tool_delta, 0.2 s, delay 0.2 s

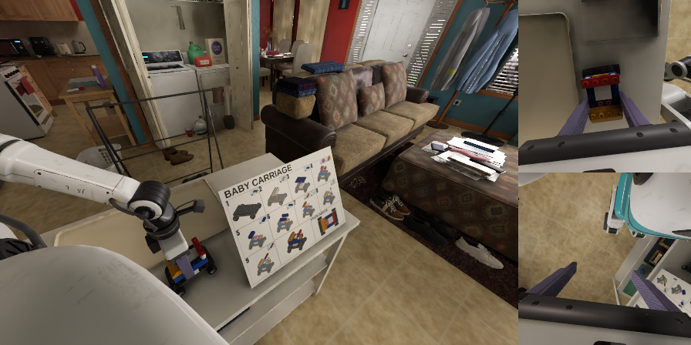R 250 245 -51, 0 100 0, -82 0 57, 128. L -213 529 259, 1 100 0, 62 0 -78, 63. Base. Head 35 38. Camera 593, 0 62 79, 100 0 0

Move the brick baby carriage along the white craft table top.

L500500501500500500523 B500500500
